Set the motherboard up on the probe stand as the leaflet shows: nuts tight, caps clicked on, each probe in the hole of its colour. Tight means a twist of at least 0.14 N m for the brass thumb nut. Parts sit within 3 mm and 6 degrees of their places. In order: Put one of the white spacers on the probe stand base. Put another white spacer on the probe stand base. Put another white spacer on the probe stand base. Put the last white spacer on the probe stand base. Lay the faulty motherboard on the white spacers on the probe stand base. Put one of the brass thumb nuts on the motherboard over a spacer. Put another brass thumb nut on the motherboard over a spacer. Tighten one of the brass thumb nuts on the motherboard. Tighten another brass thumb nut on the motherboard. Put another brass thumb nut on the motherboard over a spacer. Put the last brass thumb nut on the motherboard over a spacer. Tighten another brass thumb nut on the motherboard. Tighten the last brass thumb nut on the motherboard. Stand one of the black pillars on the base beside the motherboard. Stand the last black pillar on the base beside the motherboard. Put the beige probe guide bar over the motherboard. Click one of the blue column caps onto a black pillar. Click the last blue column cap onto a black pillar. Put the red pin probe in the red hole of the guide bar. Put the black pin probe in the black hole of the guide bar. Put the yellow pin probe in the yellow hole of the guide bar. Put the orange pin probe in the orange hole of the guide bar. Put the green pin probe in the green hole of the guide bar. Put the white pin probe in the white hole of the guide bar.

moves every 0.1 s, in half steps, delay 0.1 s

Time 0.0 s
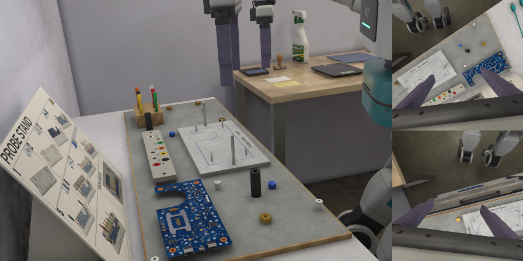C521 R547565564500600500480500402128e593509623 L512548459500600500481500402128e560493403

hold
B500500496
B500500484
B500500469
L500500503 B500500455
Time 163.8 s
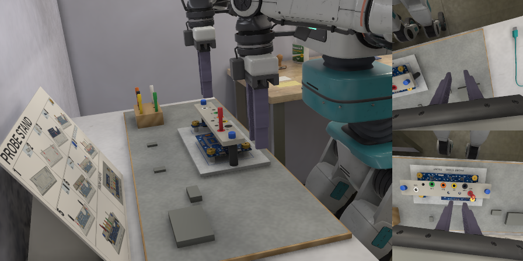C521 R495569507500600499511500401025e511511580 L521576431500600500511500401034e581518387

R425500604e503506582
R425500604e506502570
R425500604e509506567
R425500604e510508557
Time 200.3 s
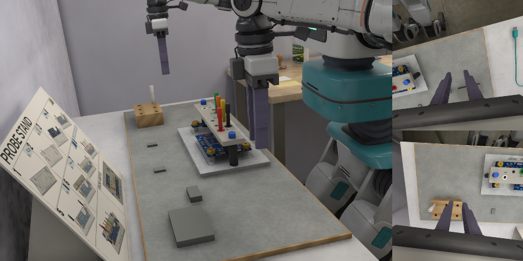C521 R462568584501600499511499401025e523515625 L521576431500600500511500401034e581518387

R425504591e490500483
R441518572
R465540540
R485552516
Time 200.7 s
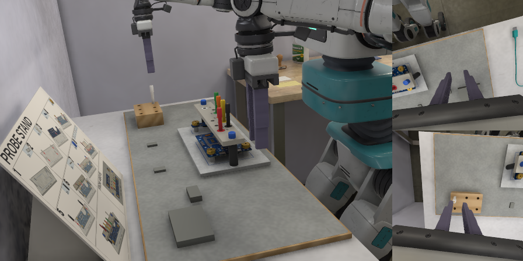C521 R451573599501600499511499401025e521517622 L521576431500600500511500401034e581518387

R492550503
R497534500
R499516498
hold
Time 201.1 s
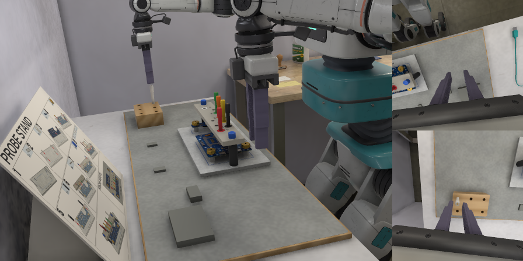C521 R450580600500600500511500401025e521520622 L521576431500600500511500401034e581518387

hold
hold
R500516500
R501532502
R501538502
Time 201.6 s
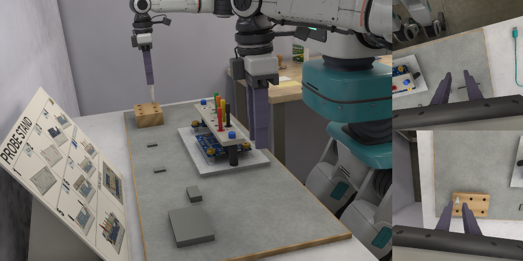C521 R450583600500600500511500401025e521522623 L522576431500600500511500401034e581518387

R500532500
R499520498
R500506500
hold
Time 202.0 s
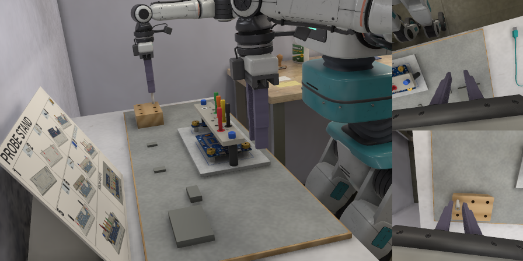C521 R450589600500600500511500401025e521524623 L521576431500600500511500401034e581518387

hold
R500500500500500500475
hold
hold
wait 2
